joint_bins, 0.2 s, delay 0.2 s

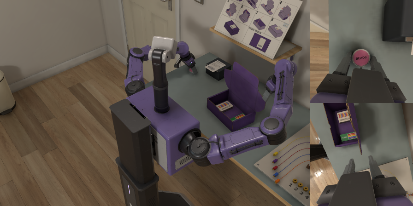R joints 113 36 82 74 -28 -109 -9, 584 -158 1012, 3 27 -96, 99 -12 0, 44. L joints 102 63 63 71 -61 -64 16, 631 484 799, 37 -4 -93, -11 -99 0, 60. Torso joints 631. Base. Camera -569 -929 2125, 40 64 -65, 82 -57 -6

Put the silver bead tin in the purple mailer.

128 128 128 128 128 128 128 118 133 129 128 129 130 122 130 114 128 128 128 128
